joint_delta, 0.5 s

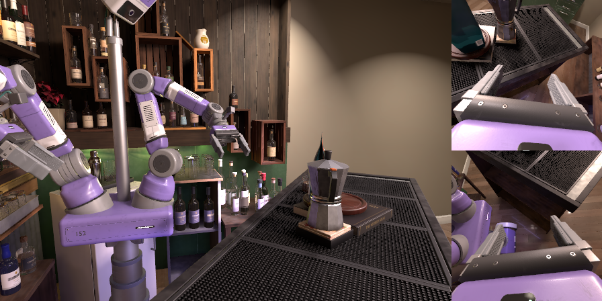R joints -6 16 -6 92 30 77 76, 436 -85 237, -5 74 -68, 99 10 3, 94. L joints 72 -42 -10 142 54 52 79, 197 407 217, 78 20 -59, 25 -97 1, 94. Torso joints 272. Camera 1101 170 360, -96 22 -15, 22 97 -1

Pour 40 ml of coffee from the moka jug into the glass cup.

R499499501496499504504500 L501496503494495505511500 T448
